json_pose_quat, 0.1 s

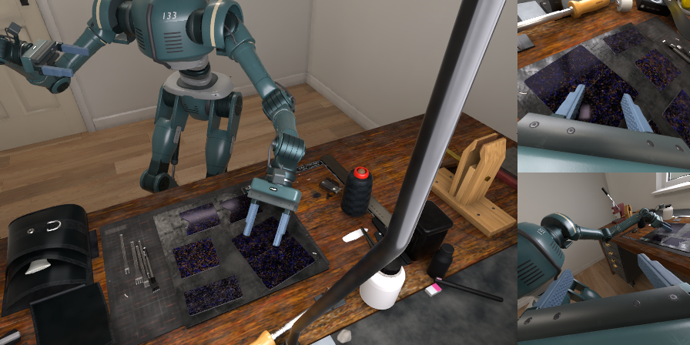R 393 -89 259, -34 93 -17, 94 33 -10, 110. L 624 554 27, 75 -5 -66, -7 -100 0, 62. Camera 1104 742 649, -71 -28 -64, -36 93 -2
{"right": {"position": [0.393, -0.089, 0.259], "rotation": [0.545, -0.469, -0.604, -0.343], "gripper": 0.110}, "left": {"position": [0.624, 0.554, 0.027], "rotation": [0.015, 0.911, -0.029, 0.411], "gripper": 0.062}}

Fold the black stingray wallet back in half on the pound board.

{"right": {"position": [0.393, -0.088, 0.259]}, "left": {"position": [0.615, 0.562, 0.024], "rotation": [-0.019, 0.912, 0.051, 0.407]}}
